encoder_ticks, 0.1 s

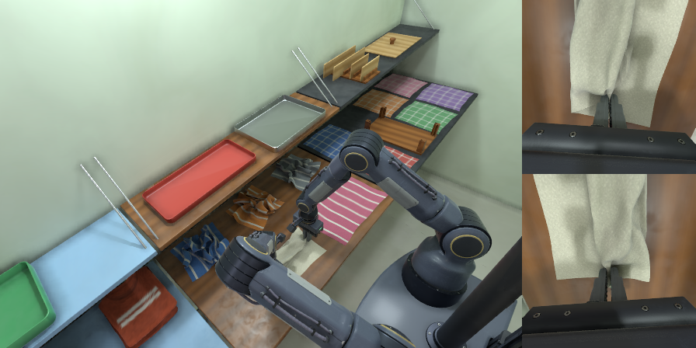R joints -25 64 -23 95 3 29 -79, 482 -103 16, 0 0 -100, 100 0 0, 5. L joints 5 61 15 95 -57 41 -38, 486 120 17, 1 0 -100, -100 0 -1, 2. Torso joints 518. Base. Camera 80 439 1013, 55 -47 -69, -71 -69 -10
1760,2771,1781,3127,2079,2373,1148,5,2105,2739,2223,3132,1401,2514,1616,2,518,0,0,2048

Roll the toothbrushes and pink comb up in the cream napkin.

1760,2772,1781,3127,2079,2372,1148,0,2105,2739,2223,3132,1401,2514,1616,0,518,0,0,2048
